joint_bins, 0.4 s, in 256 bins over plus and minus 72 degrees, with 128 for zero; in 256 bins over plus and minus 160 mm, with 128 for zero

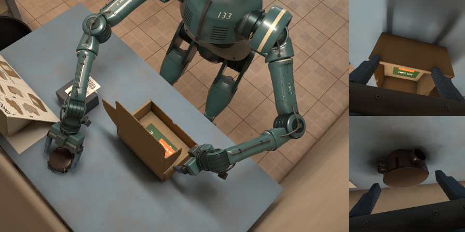R joints 72 18 -85 45 58 -44 33, 733 -183 46, 61 4 -79, -8 100 -1, 106. L joints 53 44 -50 86 90 -89 -69, 489 199 94, -10 -47 -88, 98 -20 0, 100. Torso joints 373. Base. Camera 965 318 1359, -42 -18 -89, -55 83 9

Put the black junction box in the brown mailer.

125 124 129 121 128 132 125 245 128 128 128 128 128 128 128 232 128 128 128 128
